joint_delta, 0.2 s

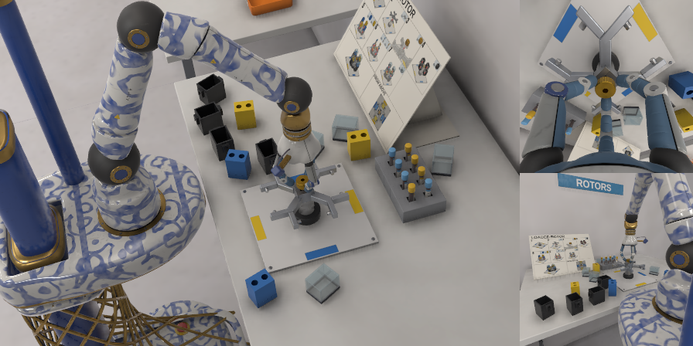R joints -9 17 -27 113 10 52 -128, 446 -101 1029, -1 0 -100, -25 97 0, 33, tips 0 -24 147, 22 12 147, -21 12 147. Torso joints 582. Base. Camera 187 -1286 2358, 10 68 -73, 96 -26 -11

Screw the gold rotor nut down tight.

R491501490500504501512481t500503500i496498500m505498500 B500500500
